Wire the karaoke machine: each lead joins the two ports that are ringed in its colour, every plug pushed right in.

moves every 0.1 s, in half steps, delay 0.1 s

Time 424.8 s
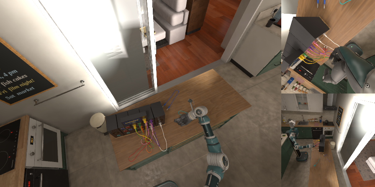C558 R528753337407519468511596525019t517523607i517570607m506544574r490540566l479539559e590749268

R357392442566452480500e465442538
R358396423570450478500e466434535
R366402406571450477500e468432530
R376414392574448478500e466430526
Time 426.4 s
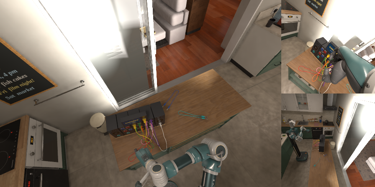C558 R472723270481598506442484580019t517523607i517570607m506544574r490540566l479539559e571698279

Re504502498
hold
hold
hold
R498504496
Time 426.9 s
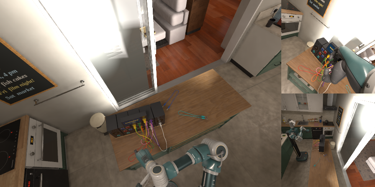C558 R472724270482598506440484579019t517523607i517570607m506544574r490540566l479539559e571697278

R498514496e504518500
R498530496e504532500
R498542496e504544500
R498550496e504550500
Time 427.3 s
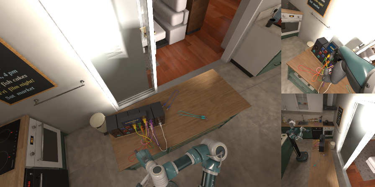C558 R472727270482598506440484579019t517523607i517570607m506544574r490540566l479539559e571700278

R498556496e504554500
R498554496e504554500
R498546496e503550501
R498542496e503546501
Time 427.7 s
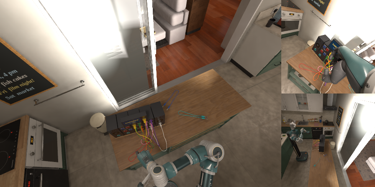C558 R472738270482598506441484579019t517523607i517570607m506544574r490540566l479539559e571710279

R498540496e504544500
R498542496e504544498
R498544496e504548500
R498544496e503548501
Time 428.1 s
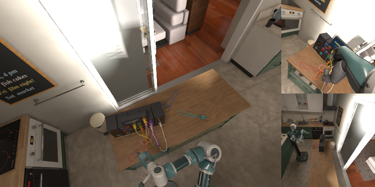C558 R472747270482598506440484579019t517523607i517570607m506544574r490540566l479539559e571719279

R498540496e503546501
R498538496e504544498
R498542496e504546498
R498544496e504548498
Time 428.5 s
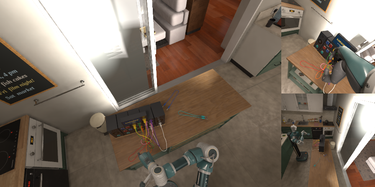C558 R472756270482598506441484579019t517523607i517570607m506544574r490540566l479539559e571728279

R499538498e504546498
R499526498e504534498
R498512496e504516498
Re502506499
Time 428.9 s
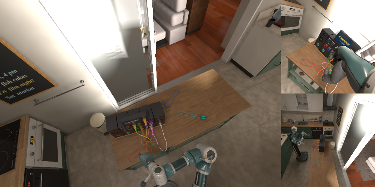C558 R472763270482598506440484579019t517523607i517570607m506544574r490540566l479539559e571736278

hold
hold
hold
R494512501t500505500i500496500
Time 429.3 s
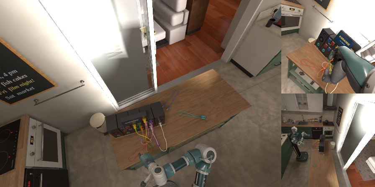C558 R472764270482598506440484579019t517523607i517570607m506544574r490540566l479539559e571737278

R487526502i501495500
R475550508497500499500i501495500
R466568513495500498500i500496500
R457588517492500497500t501502500
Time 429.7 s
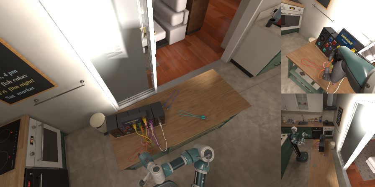C558 R469771271482598505440485579012t517528607i518565608m506544574r490540566l479539559e569739280

R452596520492502497500i500499500
R450602521493500499500t500500499i500497499
R450602521493500499500t500506497i501492497m500500498r500500498l500501498
R452602520493500499500t500501499i500498499m501500500r500500501l501500500
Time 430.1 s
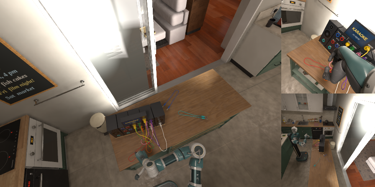C558 R459790275484599499440491580009t518529606i518563607m506543574r490540566l479539559e561750284

R451602518493500499500t500500501i500502501m500500501r500500501l500500501
R452602520495500498500
R452602520495500498500
R457604517495502498500e465552502
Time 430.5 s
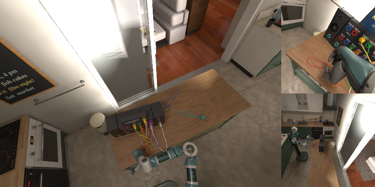C558 R449811280485599493440496580008t518530606i518563608m506543574r490540566l478539560e553762287

R466604513495502498500
R479596508
R488586504
R496564500
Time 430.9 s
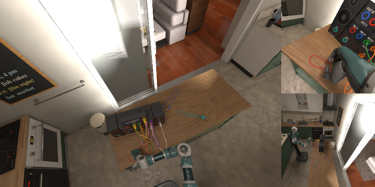C558 R443832283486599490441500581008t518530607i518563608m506543574r490540566l478539560e546773286

R497540499
R499518498
hold
hold
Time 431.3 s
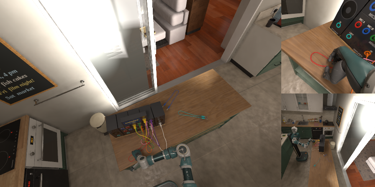C558 R443839283486599490441500581008t518530607i518563608m506543574r490540566l478539560e545778285

hold
hold
hold
R500500500
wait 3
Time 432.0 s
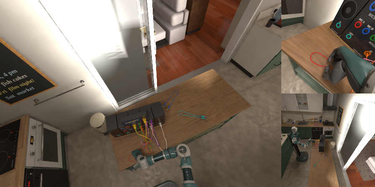C558 R443839283486599490441500581008t518530607i518563608m506543574r490540566l478539560e545778285

R487504487500502500500
R475510472500506500500
R462518461500508500500
R461524459500508500500
R472524467
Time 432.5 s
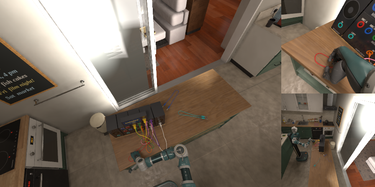C558 R439841279485598490444500583008t518530607i518563608m506543574r490540566l478539560e540781285

R487518482500502500500
R496510493
hold
hold
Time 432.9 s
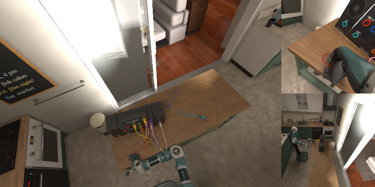C558 R435845275485598490446500584008t518530607i518563608m506543574r490540566l478539560e534784284

hold
R499502498
R499506498
R499508498
R499508498
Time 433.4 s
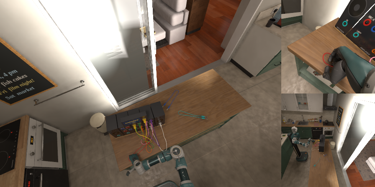C558 R435846275485598490445500584008t518530607i518563608m506543574r490540566l478539560e534784284

R499508498
R498508496
R498508496
R499500498
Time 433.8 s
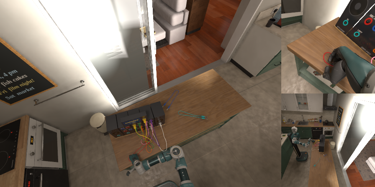C558 R435847275485598490445500584008t517531606i518563608m506543574r490540566l478539560e534785283

hold
Ri499501500
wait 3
Rt500503500i500497500
Rt500505500i501495500
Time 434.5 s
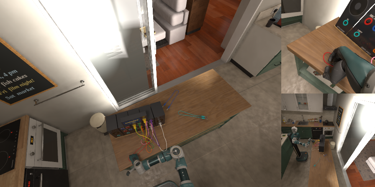C558 R435847275485598490445500584008t517530606i518564608m506543574r490540566l478539560e534785283

R498504496
Ri501495500
R498506496i500495500
R499506498i500495500
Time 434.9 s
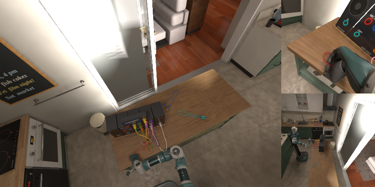C558 R435847275485598490445500584001t517535606i519559608m506543574r490540566l478539560e534785283

Rt500502500i500495500
Ri500496500
Rt500503501i501496500
Rt500503501i501496500
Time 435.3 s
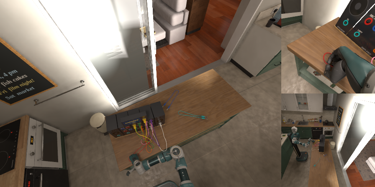C558 R435848275485598490445500584000t518537606i519553607m506543574r490540566l478539560e534785283

hold
Rt499504500i500496499
Rt500502499i500497498m500500499r500500499
Rt501505497i501494496m500500497r500500497l501500498
Rt501508496i502492495
R500504496m500500497r500500497l501501497
Rm500500497r500500497
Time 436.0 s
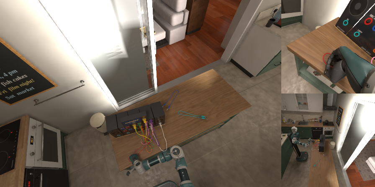C558 R435847275485598490445500584000t518538606i519551607m506543572r490540564l479539558e534785283

Rm500500497r500500497l501500498
Rm500500497r500500497l500500498
Rm500500497r500500497l500500498
Rm500500497l500500498
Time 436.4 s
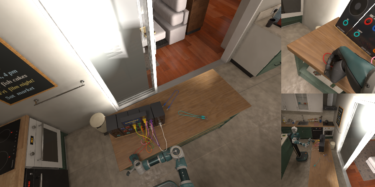C558 R435847275485598490445500584000t518538606i519551608m506544568r490540561l479540555e534785283

Rm500500497r500501497l500501498
Rm500500497l500501498
R499500498m500501498l500501498
R499496498m500501498r500501499
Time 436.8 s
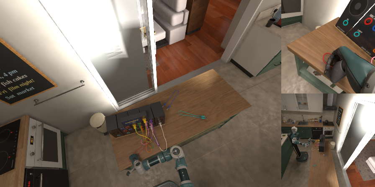C558 R435847275485598490445500584000t518538606i519551608m506544564r490541557l478541552e534785283

R498492496m500501499l500501499
R498484496500502500500r499502499
R498476496t500506497i501494496
R499466498t500504498i501496498
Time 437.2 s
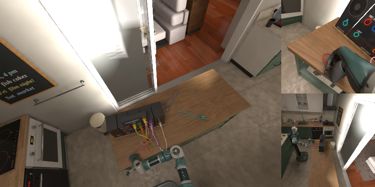C558 R435846275485598490446500584000t518538606i519551608m506545563r490542556l478542551e534785283

R499462498m500500501r500500501l501500501
R499462498499500498500m500500502
R499468498l501499501
R498480496r500500501
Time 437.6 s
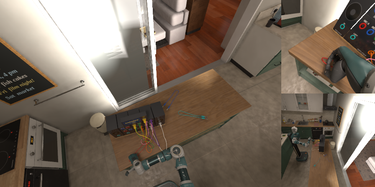C558 R435839275485598490446500584000t518538607i520552608m506545564r490543557l478542552e534781284

hold
hold
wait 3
R499502498
hold
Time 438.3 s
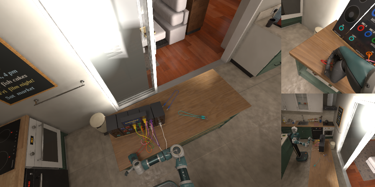C558 R435836275486598490446501584000t518538607i520552608m506545565r490543558l479541552e534779285

hold
hold
R494488496503500501500
R487476496505502502500
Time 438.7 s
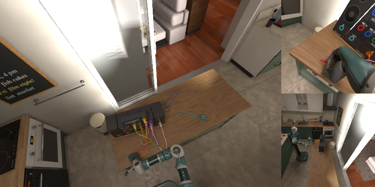C558 R435837275486598490446501584000t518538607i520552608m506545565r490543558l479541552e534779285

R475454495506502504500
R464436496508502503500
R455418496511502504500
R450408494514502506500
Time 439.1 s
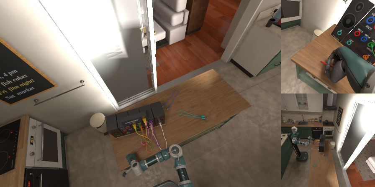C558 R431829275484599494447496585000t518538607i520552608m506545565r490543558l479541552e530775285

R453402495514502506500
R458400497513504507500
R468398503513504507500
R479396506513504507500
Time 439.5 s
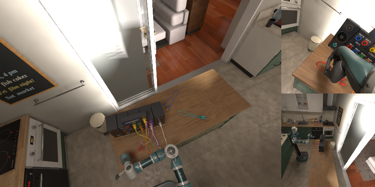C558 R421809275480598504449486585000t518538607i520552608m506545565r490543558l479541552e521765284

R491394513513504504500
R499394516513502504500e503448496
R503392519513502504500e507452496
R505392518513504507500
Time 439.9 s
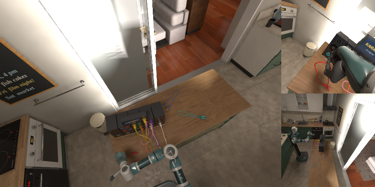C558 R418788278476596513452477584000t518538607i520552608m506545565r490543558l479541552e519753283

R502390517513504507500
R502394517512502505500
R503404514511502504500
R502416513511502504500
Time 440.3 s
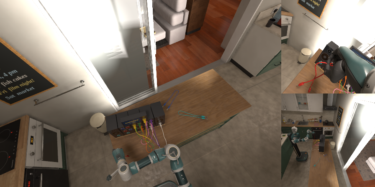C558 R419766282473594522455467583000t518538607i520552608m506545565r490543558l479541552e520742281

R500440509508502503500
R500460504505502502500
R500482500
R499494498501500502500
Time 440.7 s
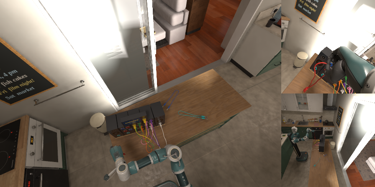C558 R419752285471592527457462582000t518538607i520552608m506545565r490543558l479541552e521735279

hold
hold
hold
hold
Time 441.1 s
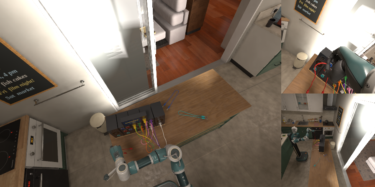C558 R419752285471592527457462582000t518538607i520552608m506545565r490543558l479541552e521735279

hold
hold
hold
hold
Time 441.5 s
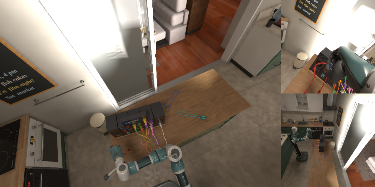C558 R419752285471592528457462582000t518538607i520552608m506545565r490543558l479541552e521735279

hold
hold
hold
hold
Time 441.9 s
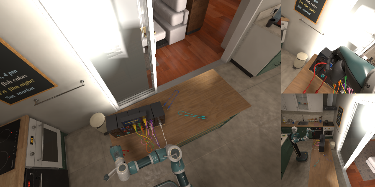C558 R419752285471592528457462582000t518538607i520552608m506545565r490543558l479541552e521735279

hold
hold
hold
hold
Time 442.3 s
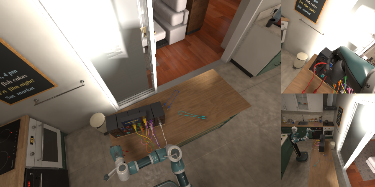C558 R419752285471592528457462582000t518538607i520552608m506545565r490543558l479541552e521735279

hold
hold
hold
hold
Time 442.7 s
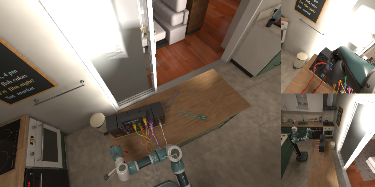C558 R419752285471592528457462582000t518538607i520552608m506545565r490543558l479541552e521735279

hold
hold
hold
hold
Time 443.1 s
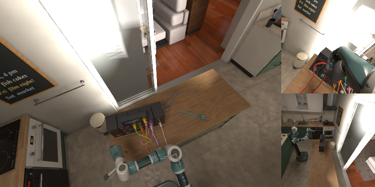C558 R419752285471592528457462582000t518538607i520552608m506545565r490543558l479541552e521735279

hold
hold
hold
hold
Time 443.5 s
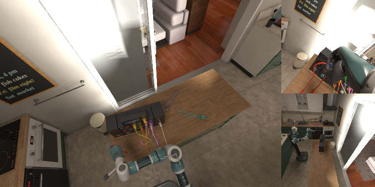C558 R419752285471592528457462582000t518538607i520552608m506545565r490543558l479541552e521735279

R501494497
R504488498500502500500
R509480500501504502500
R513472500499504503500
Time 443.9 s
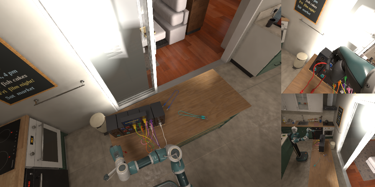C558 R419751285471592528457462582000t518538607i520552608m506545565r490543558l479541552e521734279

R521460501499506503500
R524450504500508504500e513486498
R530444505498510505500
R538442508498510505500
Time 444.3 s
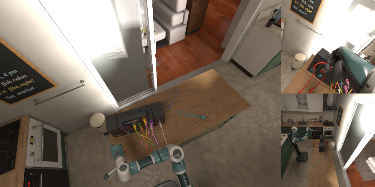C558 R423743286470591529462461584000t518538607i520552608m506545565r490543558l479541552e523731278

R547438510499512507500
R557438511500516509500
R566440516498518510500
R574446519496518511500
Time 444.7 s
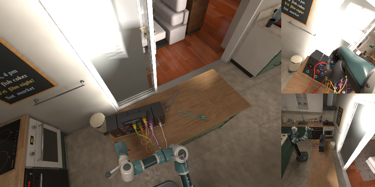C558 R432731289467589531471460587000t518538607i520552608m506545565r490543558l479541552e530726278

R581456522497520513500
R587466521497522513500
R592476523497522513500
R598484525497522513500
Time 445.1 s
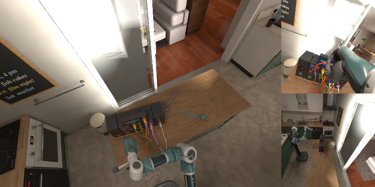C558 R449722294464587533488460591000t518538607i520552608m506545565r490543558l479541552e542724278

R601492527497524513500e587506494
R605500530497524513500e593508489
R607504529497524513500
R608506528497524513500
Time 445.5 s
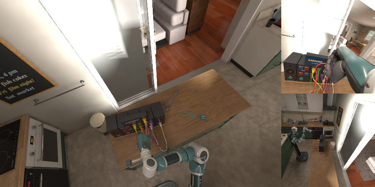C558 R470720301462584538506461592000t518538607i520552608m506545565r490543558l479541552e559725277

R608506528497524513500
R607506529497524513500
R606508532498524514500
R603510536497524513500
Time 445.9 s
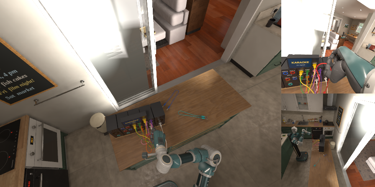C558 R492721307460581543525465590000t518538607i520552608m506545565r490543558l479541552e577731274

R598512540497524513500
R592512545497524513500
R585516553497522513500
R579520559497520513500
